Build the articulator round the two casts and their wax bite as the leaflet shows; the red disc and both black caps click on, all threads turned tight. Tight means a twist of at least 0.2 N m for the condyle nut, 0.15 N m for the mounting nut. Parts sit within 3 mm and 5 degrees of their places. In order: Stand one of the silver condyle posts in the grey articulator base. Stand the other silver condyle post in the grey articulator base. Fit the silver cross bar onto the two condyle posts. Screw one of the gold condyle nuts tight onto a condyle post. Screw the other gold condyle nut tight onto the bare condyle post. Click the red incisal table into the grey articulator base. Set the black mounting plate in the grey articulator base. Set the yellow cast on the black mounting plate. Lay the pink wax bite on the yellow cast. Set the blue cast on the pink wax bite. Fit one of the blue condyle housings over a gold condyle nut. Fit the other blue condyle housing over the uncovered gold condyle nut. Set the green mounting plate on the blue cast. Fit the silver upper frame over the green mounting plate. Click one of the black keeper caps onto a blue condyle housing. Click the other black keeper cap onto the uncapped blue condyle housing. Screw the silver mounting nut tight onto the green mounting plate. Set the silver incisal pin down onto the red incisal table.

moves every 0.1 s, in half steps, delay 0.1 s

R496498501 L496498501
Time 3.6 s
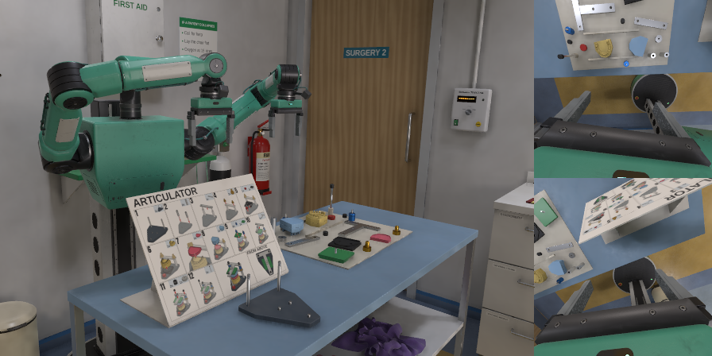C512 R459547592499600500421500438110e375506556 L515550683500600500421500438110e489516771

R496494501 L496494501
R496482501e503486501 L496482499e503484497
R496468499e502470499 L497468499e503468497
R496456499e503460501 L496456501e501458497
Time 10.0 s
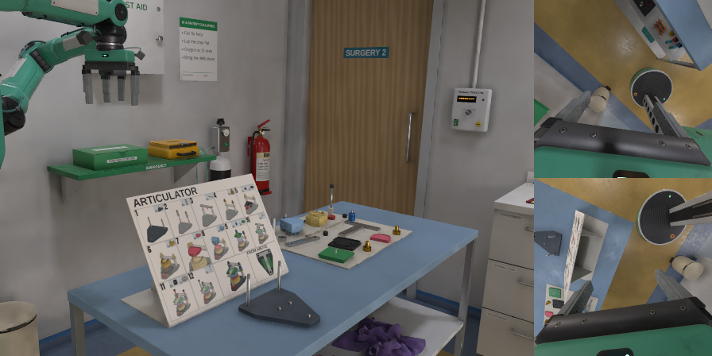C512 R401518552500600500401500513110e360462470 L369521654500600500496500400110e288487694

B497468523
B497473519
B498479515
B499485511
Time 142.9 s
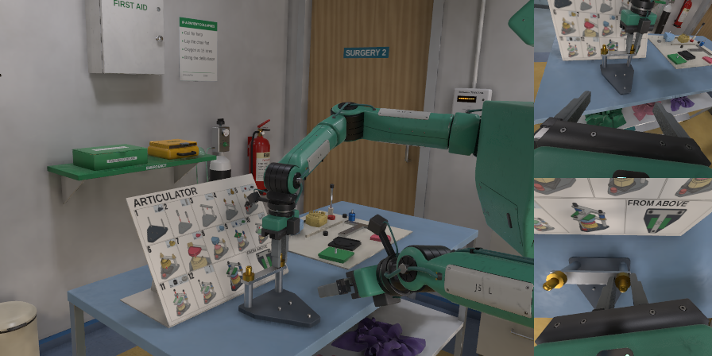C512 R511613532500600501548499588024e560528605 L541597466457550575587500550110e610550347

R503498500500602503500
R503498500500602503500
R503498500500604503500e498490494
R503498500498604504500
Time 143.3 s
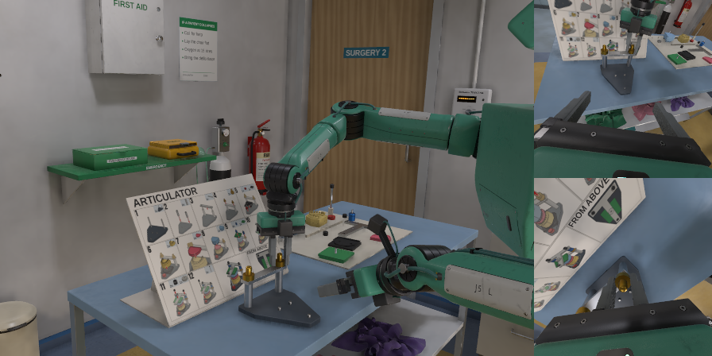C512 R511613532501600501596499528024e559527605 L541597466457550575587500550110e610551347

R503498500498602504500
R503498500500602503500
R503498500500602503500e498494494
R503498500500602503500
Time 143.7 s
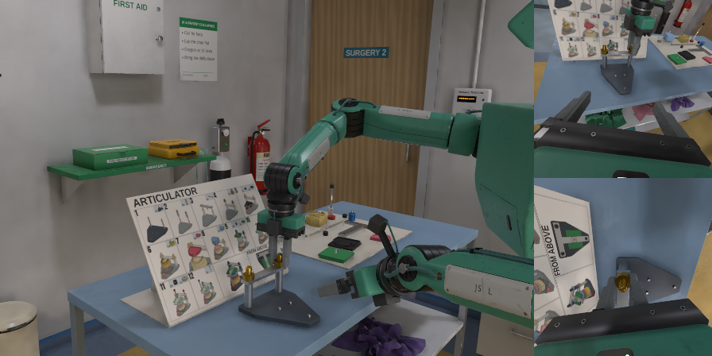C512 R511613532500600501583500444024e559525604 L541597466457550575587500550110e610551347

R503498500500602503500
R503496500500602503500e497486490
R503496500500602503500
R503496500498604501500
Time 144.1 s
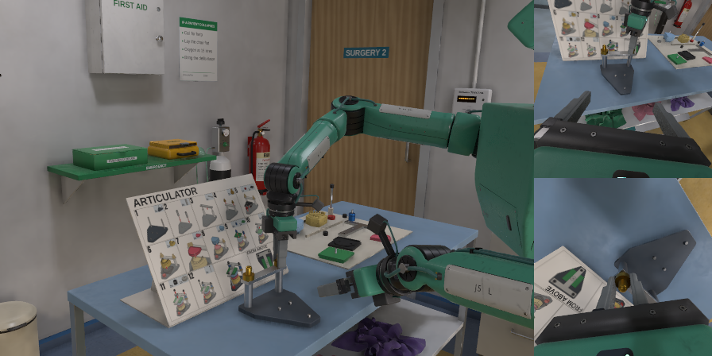C512 R511613532500600501519501402024e559523603 L541597466457550575587500550110e610551347

R503496500498604501500
R503496500498602501500
R502496499498602501500
R502496499500602503500e497488490
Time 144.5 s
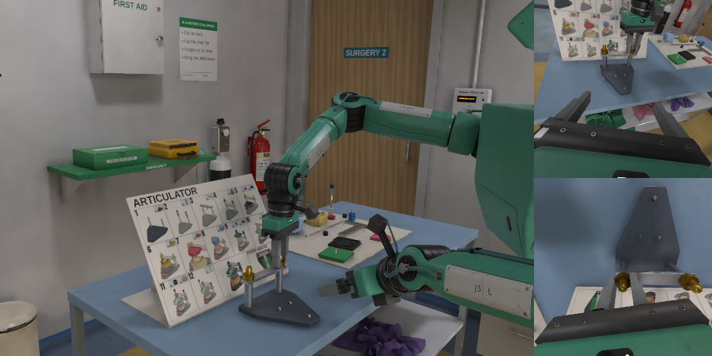C512 R511613532500600501444501417024e559521602 L541597466457550575587500550110e610551347

R502496499500604503500
R502496499498604501500
R502496499498602501500e500488493
R502496499498594504500
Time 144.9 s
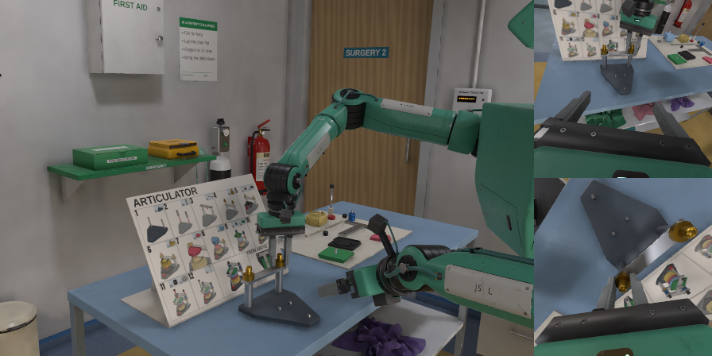C512 R511613532501600501402501482024e559518601 L541597466457550575587500550110e610551347

R502496499500558503500
R502496499498520501500
hold
hold
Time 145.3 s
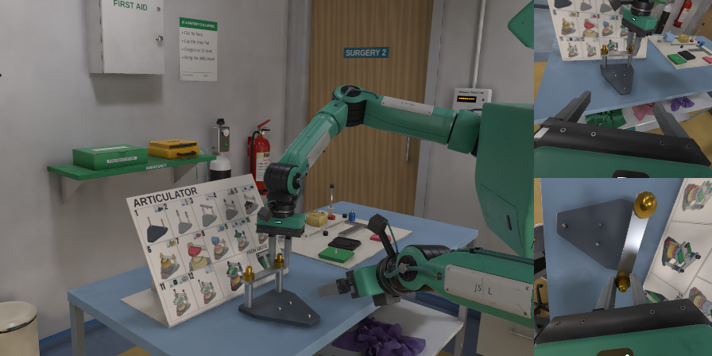C512 R511613532500600501404500527024e559516600 L541597466457550575587500550110e610551347

R502496499498500501510
hold
hold
hold
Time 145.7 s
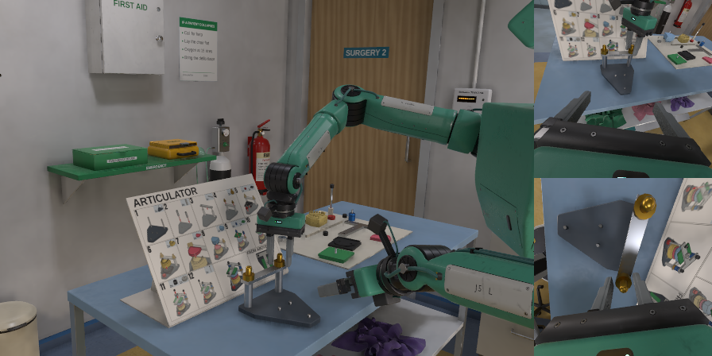C512 R511613531500600501404500528034e559516600 L541597466457550575587500550110e610551347

R502498503500476500500
R502500503500434500500
R502500503500406500500
R502498503500398500500e498510501
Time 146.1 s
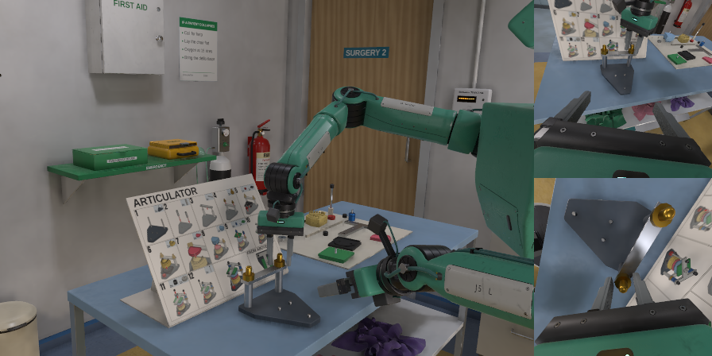C512 R510613532500600501400500495034e559517600 L541597466457550575587500550110e610551347

R504498502502398499500
R503498500502398499500
R501500502500398500500
R501498502500398500500
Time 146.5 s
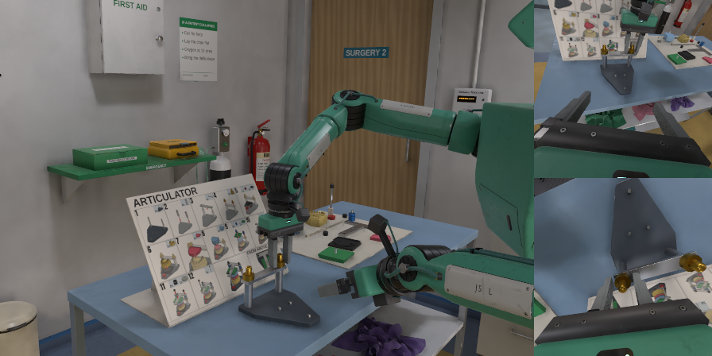C512 R511613532500600501433501426034e559520601 L541597466457550575587500550110e610551347

R504498502500398500500
R504498502500398500500
R502498503500398500500
R501498502500398500500e498506497
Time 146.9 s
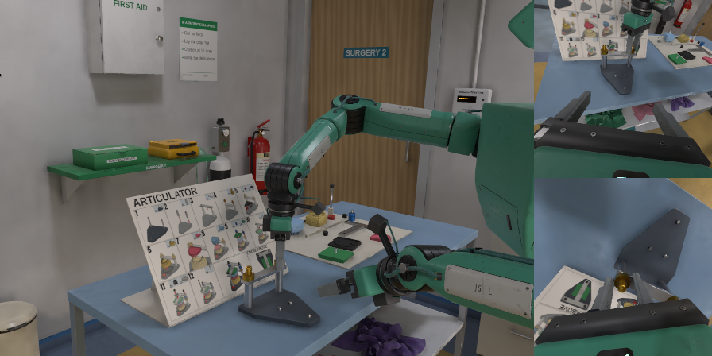C512 R511613532500600501495501400034e559523603 L541597466457550575587500550110e610551347

R501498502500398500500
R503498500502396499500
R503498500502398499500
R503500500500398500500
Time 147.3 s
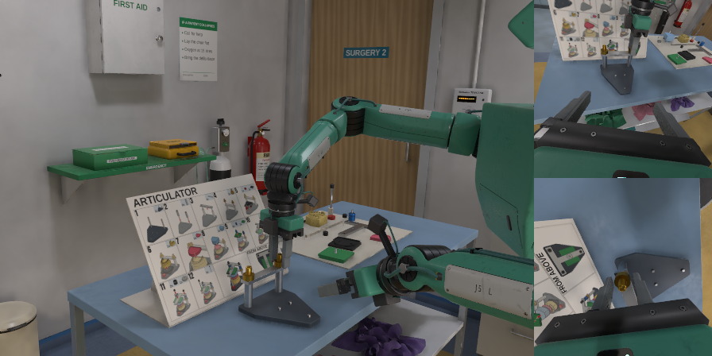C512 R511613532500600501567501426034e559524604 L541597466457550575587500550110e610551347

R502498503500398500500
R502498503500398500500
R503498500502398499500e499508498
R503498500502398499500
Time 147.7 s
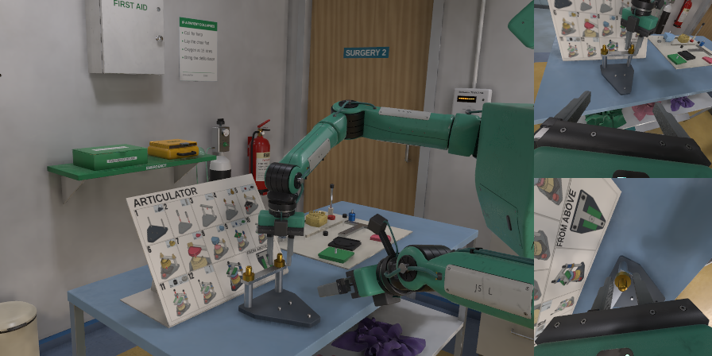C512 R511613532499600501600500505034e560527605 L541597466457550575587500550110e610551347

R501498502500398497500
R502500503500398497500e500506500
R502498503500398500500
R503498500500396500500
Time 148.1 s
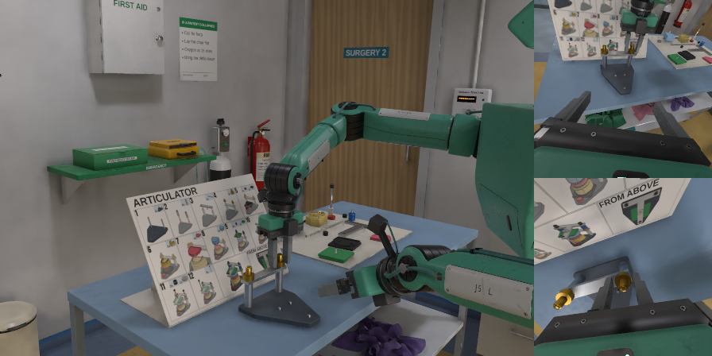C512 R511613532500600501567499574034e560528605 L541597466457550575587500550110e610551347

R503498500500398500500
R501498502500398500500e499506498
R502498503502398499500
R502498503502398499500
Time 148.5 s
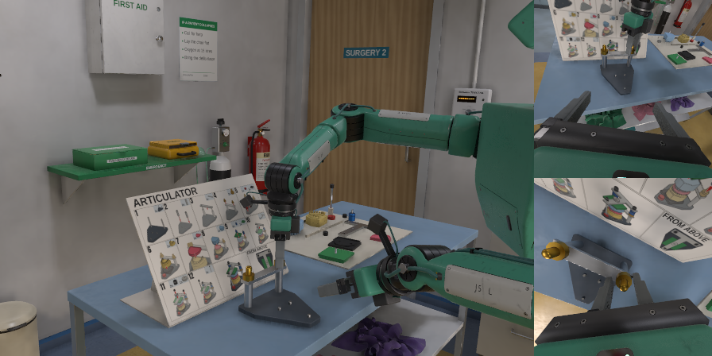C512 R511613532500600501505499600034e560529606 L541597466457550575587500550110e610551347

R503498500500420500500
R503500500500462500500
hold
R502498503
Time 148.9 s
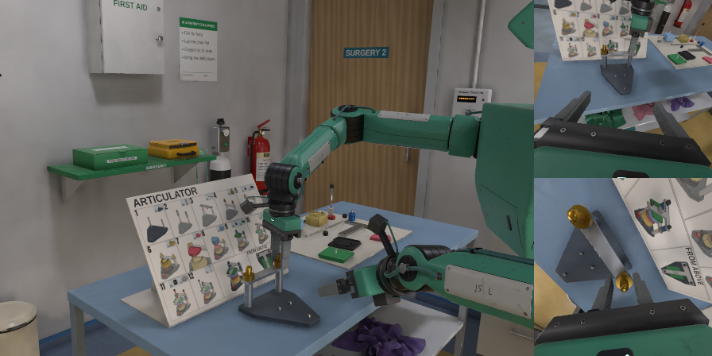C512 R511613532500600501451499587034e560530606 L541597466457550575587500550110e610551347

R502498503500500500465
hold
hold
hold
R503498500500524500500
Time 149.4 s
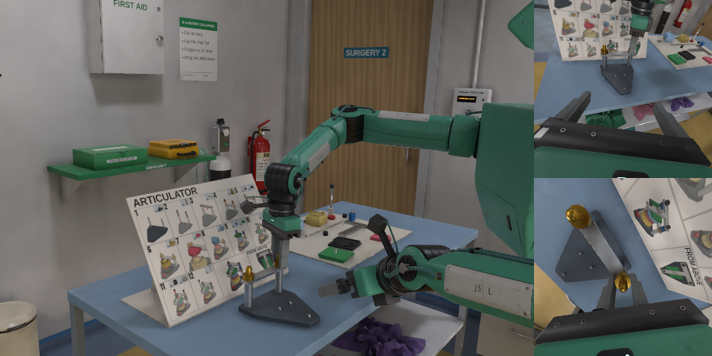C512 R510613532500600501451499587025e560530606 L541597466457550575587500550110e610551347

R503498500498566501500e497492492
R503498500498594501500
R503498500498602501500
R503498500498602501500
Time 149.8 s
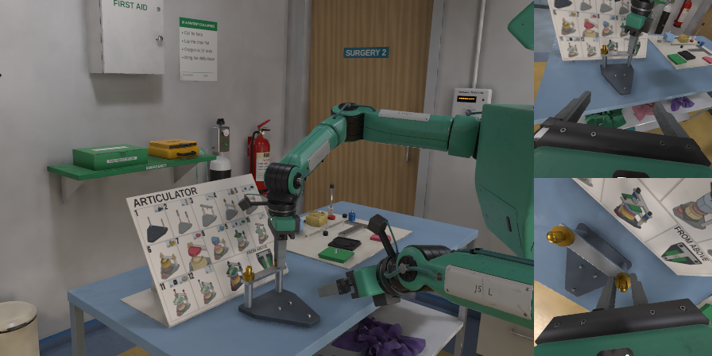C512 R510613532500600501491499600024e560529605 L541597466457550575587500550110e610551347

R503498500498602501500
R503498500500602503500
R503498500500604503500e497492492
R503498500498602501500
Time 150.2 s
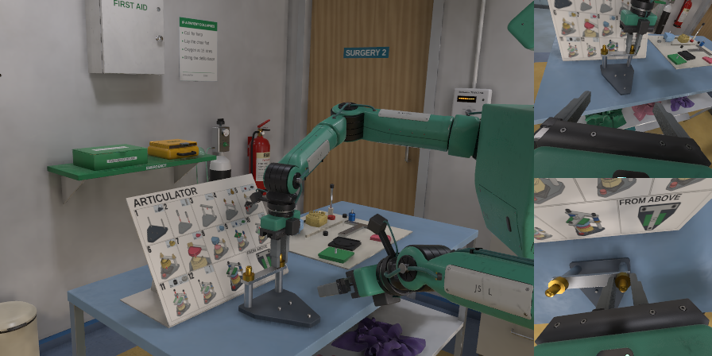C512 R510613532501600501556499583024e560529605 L541597466457550575587500550110e610551347

R502498499498602501500
R502498499500602503500
R502498499498602504500
R502498499498604504500
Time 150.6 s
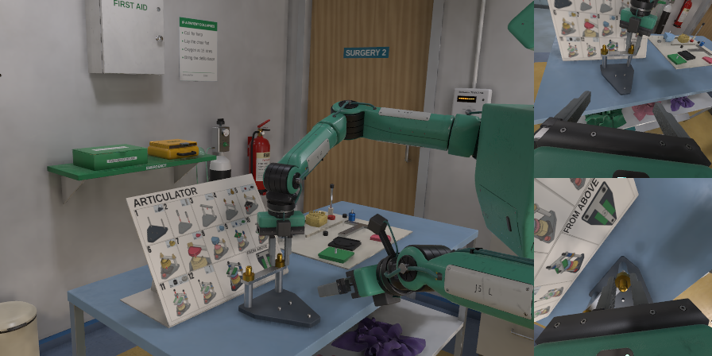C512 R511613532501600501600499509024e559527604 L541597466457550575587500550110e610551347

R502498499500604503500e498490494
R502498499500602503500
R502498499500602503500
R502498499500602503500
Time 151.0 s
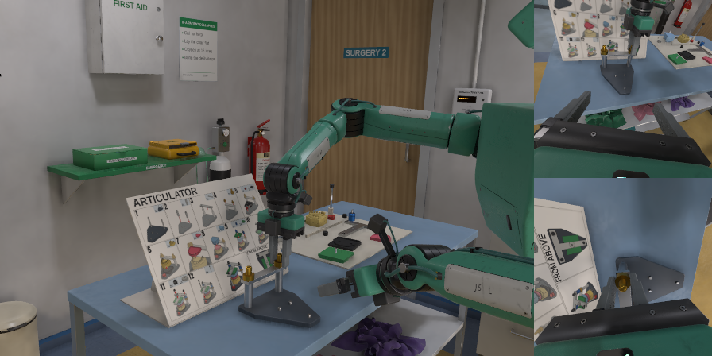C512 R511613532501600501577500436024e559525604 L541596466457550575587500550110e610551347

R502498499500602503500e499492496
R502498499500602503500
R502498499500602503500
R502498499500604503500e499486491
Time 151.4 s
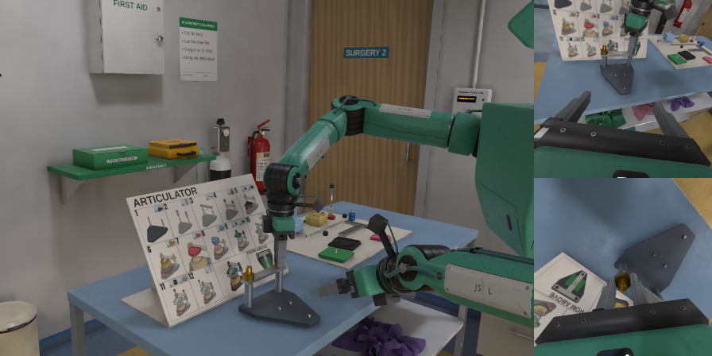C512 R511613532501600501509501400024e559524603 L541597466457550575587500550110e610551347

R502498499500604503500
R502498499500602503500
R502498499500602503500
R502498499498602501500
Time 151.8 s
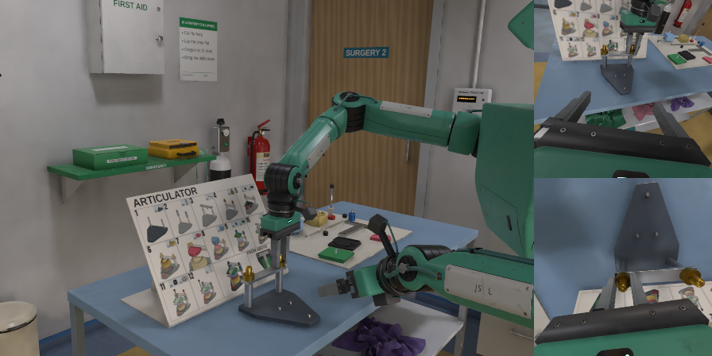C512 R511613532500600501436501423024e559521602 L541597466457550575587500550110e610551347

R502498499498602501500
R502498499498604501500e499488491
R501496502498606501500
R501496502500582500500
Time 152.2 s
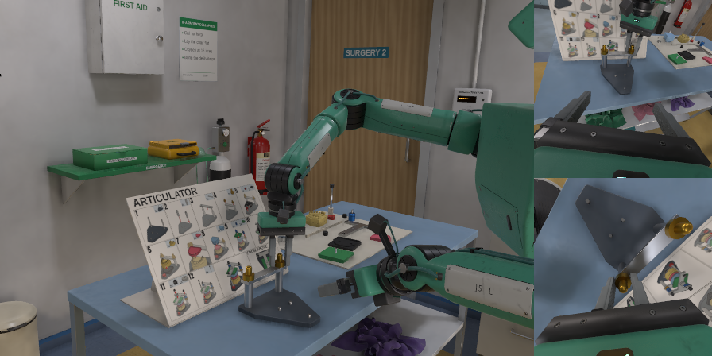C512 R511613532500600501400500490027e559518601 L541596466457550575587500550110e610551347

R502498503500540500500
hold
hold
R502498503500500500514
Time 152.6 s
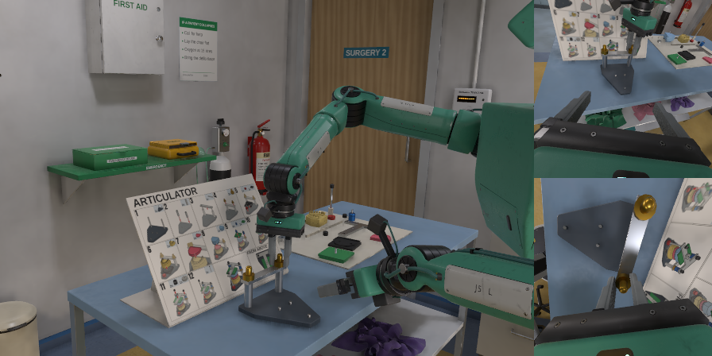C512 R510613531500600501404500528025e559517600 L541597466457550575587500550110e610551347

hold
hold
hold
hold
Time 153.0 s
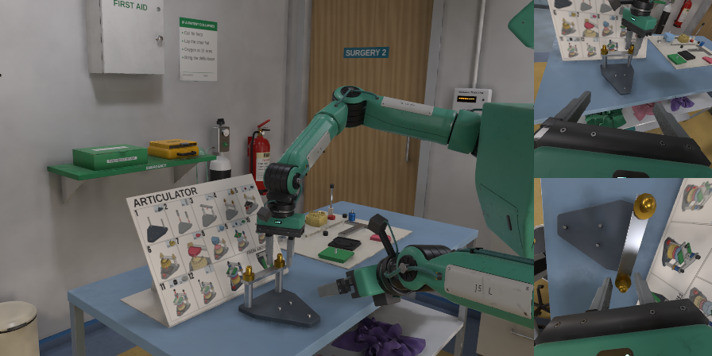C512 R510613532500600501404500528039e559517600 L541597466457550575587500550110e610551347

hold
R504468502
R505440507500498500509
R512436531500500503500
R521450556
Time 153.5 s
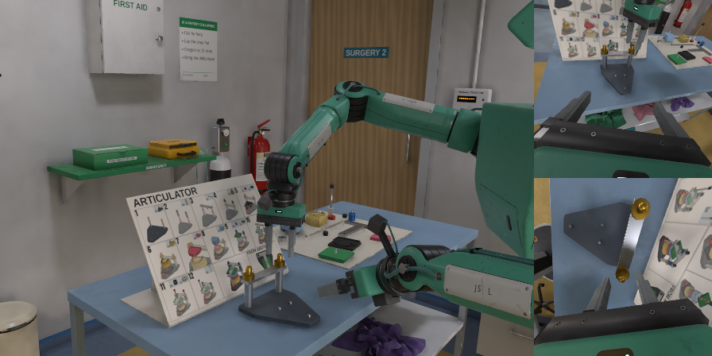C512 R511605533500600501404500527048e560513601 L541597466457550575587500550110e610551347

R528470583500502500500e538474564
R532488600
R533494604499502498500
R536496605
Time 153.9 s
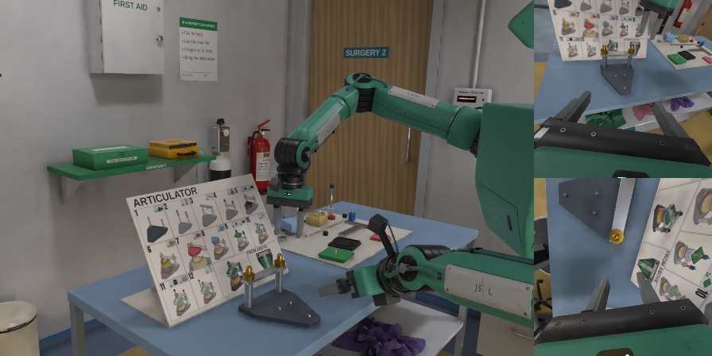C512 R517599552499600501404499528048e569507616 L541597466457550575587500550110e610551347

R535496603502502499500
R535496603502504499500
R535494603
R533496604500502500500e570502563
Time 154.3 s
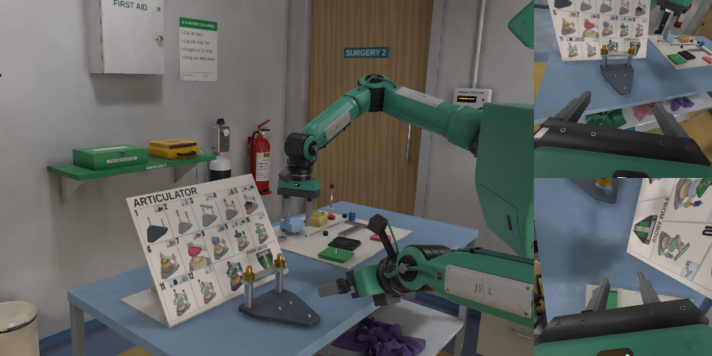C512 R524599574500600500405500531048e583508634 L541597466457550575587500550110e610551347

R535496603500502500500e573520564
R535494603e575536564
R534496606502502499500
R535496603500504500500e578534550
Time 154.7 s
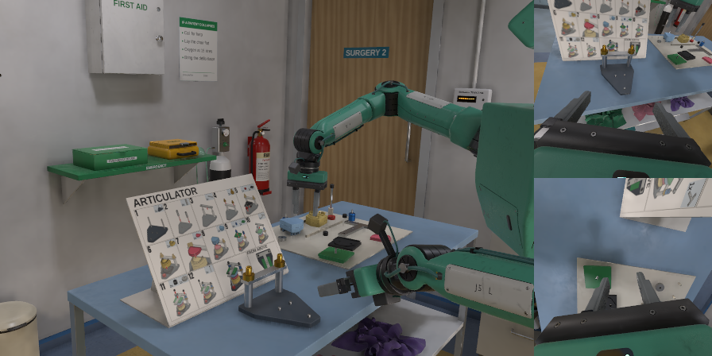C512 R531598597500600500405500532048e600512649 L541596466457550575587500550110e610551347

R535496603e576542544
R535496603502502499500
R535494603502504499500
R533494602
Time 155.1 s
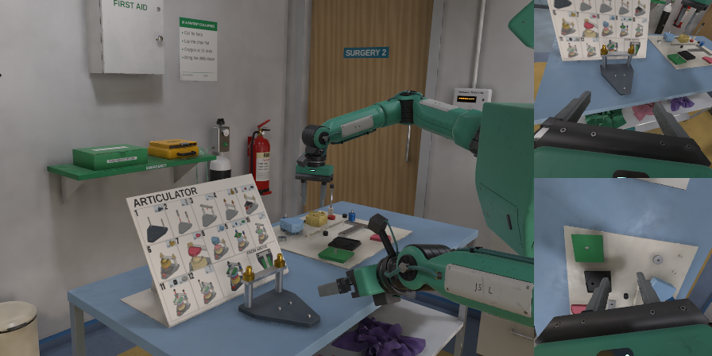C512 R538597620500600500406500534048e618520659 L541596467457550575587500550110e610551347

R533494602
R535494603501502502500
R535494603
R533496602502504499500
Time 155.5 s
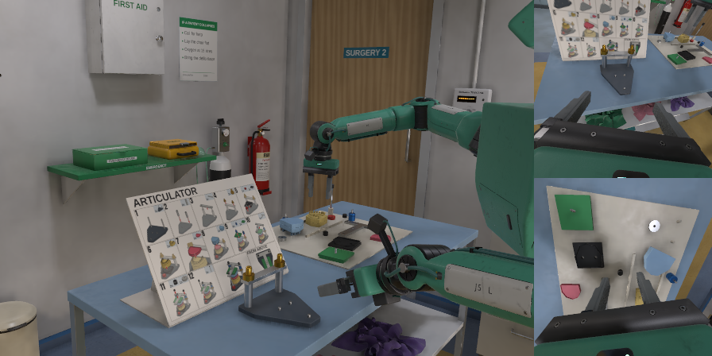C512 R545596640500600500406500535048e634525664 L541597467457550575587500550110e610551347

R533496602
R533494602500502500500
R535494600500502500500
R535494600
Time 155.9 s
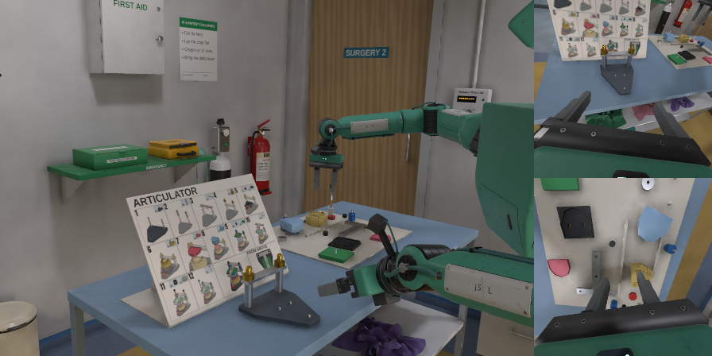C512 R553596666500600499407500537048e644530665 L541597467457550575587500550110e610551347

R533494602503502500500
R534496599503504500500
R532500593
R528510583500502500500
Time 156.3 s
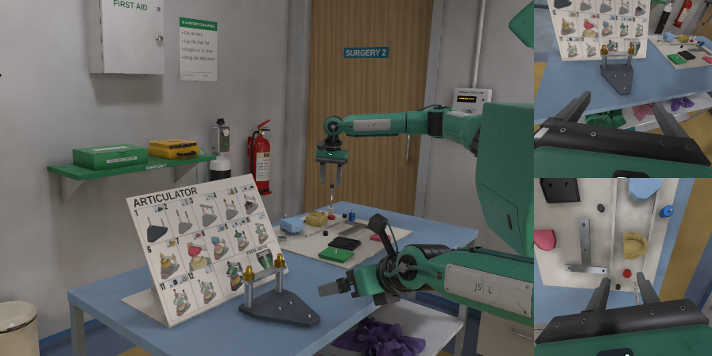C512 R560595689500600500408500539048e650532666 L541596467457550575587500550110e610551347

R519530558
R511550529
R504560509
R503562500
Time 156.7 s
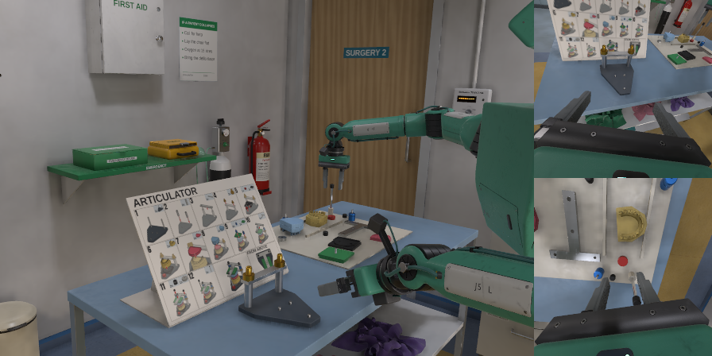C512 R563602699500600499408500539048e649533666 L541596467457550575587500550110e610551347

R500562497
R500560497
R500552497
R500542497
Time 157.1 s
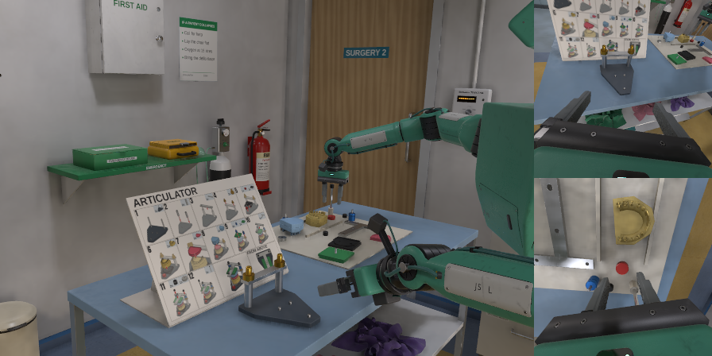C512 R563618700500600500408500539048e645534666 L541596467457550575587500550110e610551347

R502522499
R503506498
hold
hold
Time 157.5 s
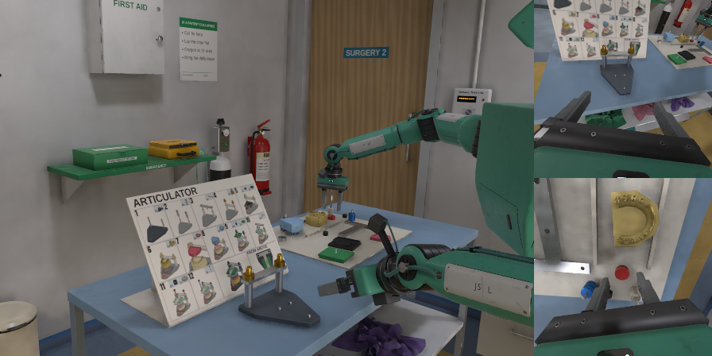C512 R563623700500600500408500539048e643535665 L541596467457550575587500550110e610551347

hold
hold
R500496497
R501496494
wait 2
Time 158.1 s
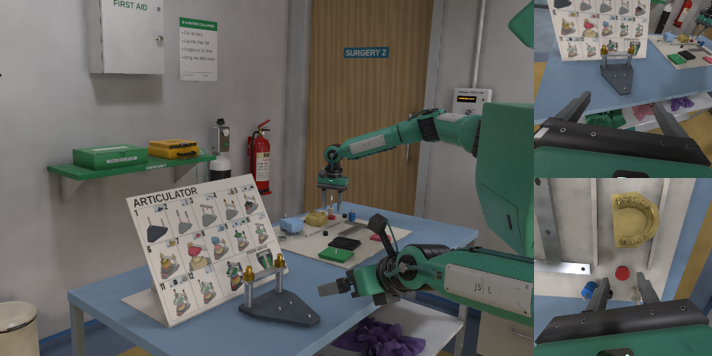C512 R563623699500600500408500539048e643535665 L541596467457550575587500550110e610551347

hold
R503516500
R505534504
R507538503
R504530499
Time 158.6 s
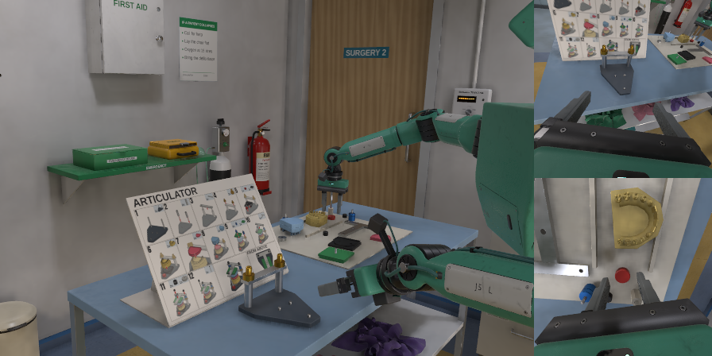C512 R563625699500600500408500539048e642535665 L541596467457550575587500550110e610551347

R502516499
R502502499
hold
R502496499500500500460
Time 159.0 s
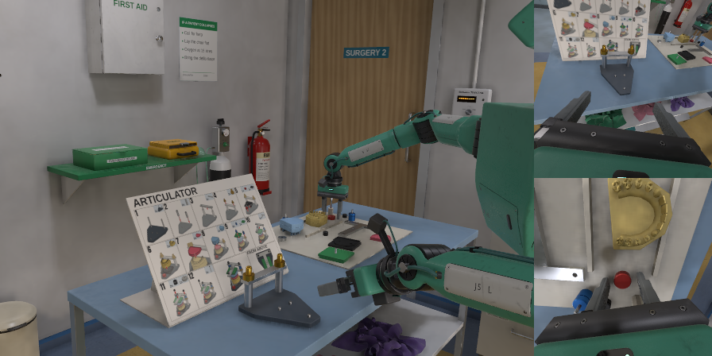C512 R564631700500600500408500539048e640536665 L541596467457550575587500550110e610551347

R502496499500500500460
R502496499500500500460
hold
hold
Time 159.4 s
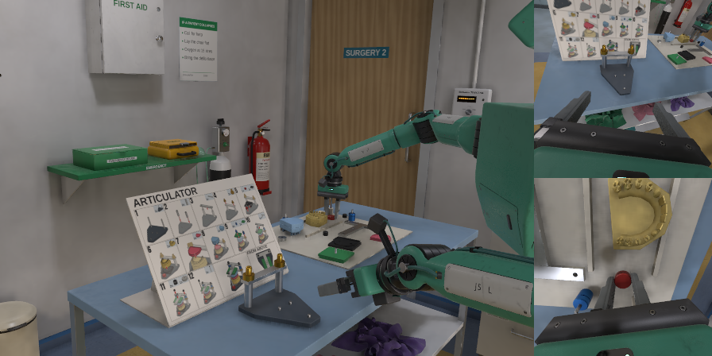C512 R564631700500600499408500539028e640536665 L541596467457550575587500550110e610551347

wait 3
R502468496
R502438496
R503420498
R503414498
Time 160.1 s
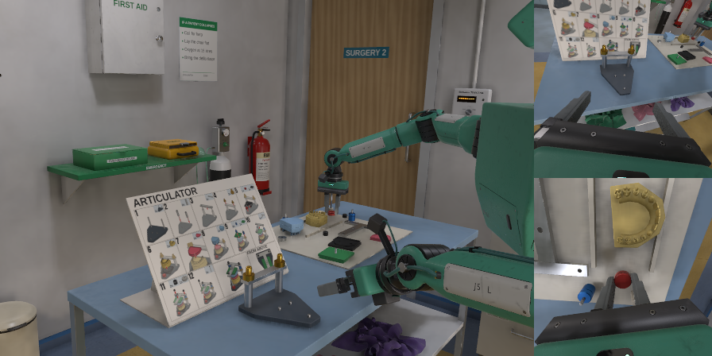C512 R563627700500600500408500539028e643535665 L541597467457550575587500550110e610551347

R502412499
R500412497
R500414486
R499424471
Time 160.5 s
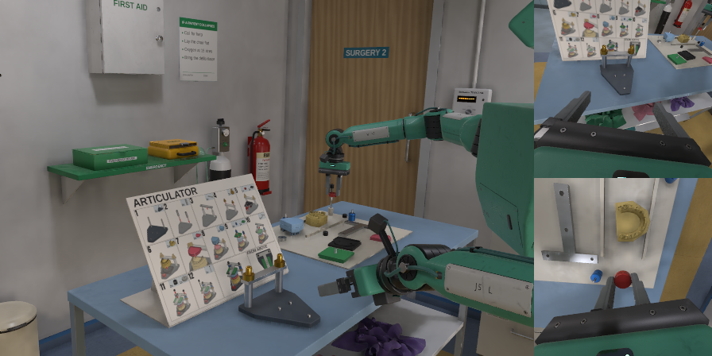C512 R563606700500600500408500539028e649534666 L541596467457550575587500550110e610551347

R491456440500496500500
R485488410500494500500
R483504397500492500500
R483510394500492500500
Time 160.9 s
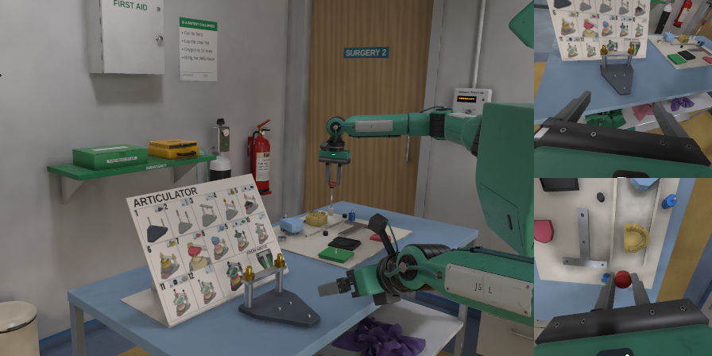C512 R561596688500600500407500537028e652534666 L541596467457550575587500550110e610551347

R483512394500494500500
R483512394497492500500e477490499 Le498504501
R483512394497492500500
R480510394498492501500
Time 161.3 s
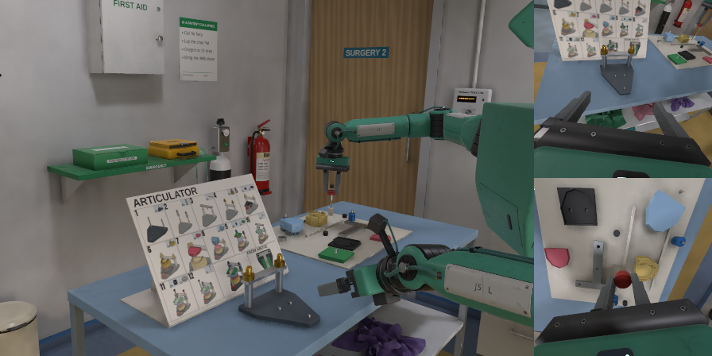C512 R557599665500600500405500532028e650533666 L541596467457550575587500550110e610551347

R483514394500492500500
R483512394500494500500
R483510397500494500500e445482492
R483510397497492500500
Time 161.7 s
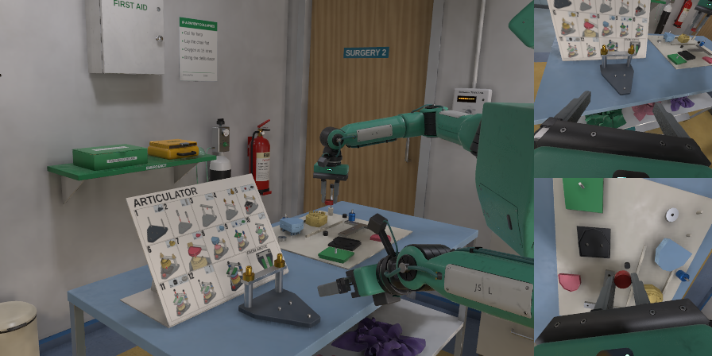C512 R553602641500600501404500526028e642531665 L541596467457550575587500550110e610551347

R482510395498492501500
R483512394500492500500
R483512394500492500500
R483512394498494501500
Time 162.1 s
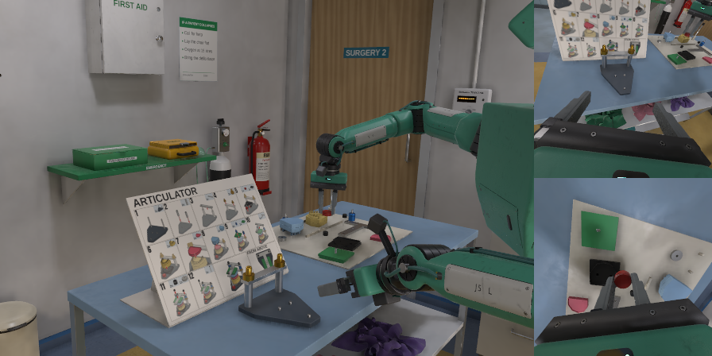C512 R549605618500600501402500521028e628528663 L541596467457550575587500550110e610551347

R483512397498494501500e416486469
R483510397499492498500
R484510396500492500500
R484512396498492501500
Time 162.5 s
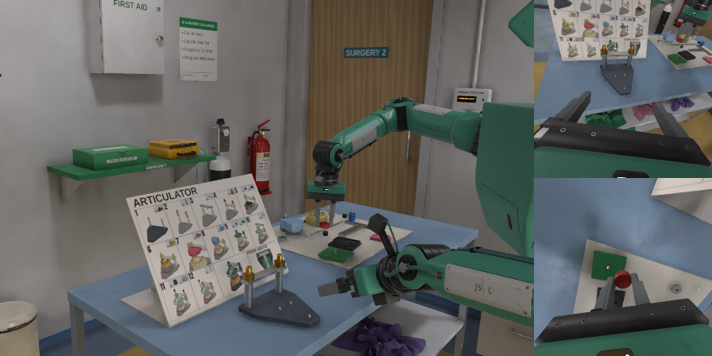C512 R545607595501600501401501515028e609526656 L541596467457550575587500550110e610551347

R483512397498492501500e416498447
R483510397498494501500e415494440
R484510396500494500500
R483510397500492500500
